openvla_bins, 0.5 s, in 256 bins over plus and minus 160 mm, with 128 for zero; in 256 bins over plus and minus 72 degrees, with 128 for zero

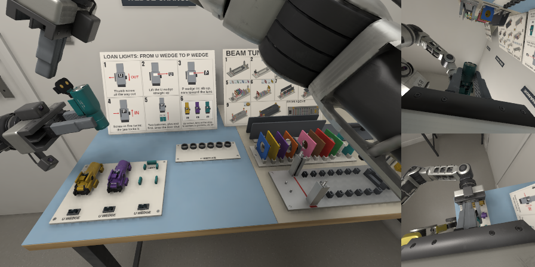R -252 -107 279, -58 70 43, -11 -58 81, 0. L -217 -31 341, 99 -16 0, -10 -59 80, 28. Base. Camera 396, 0 -80 -59

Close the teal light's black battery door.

140 128 130 128 128 128 0 128 128 128 128 128 128 1 128 128 128
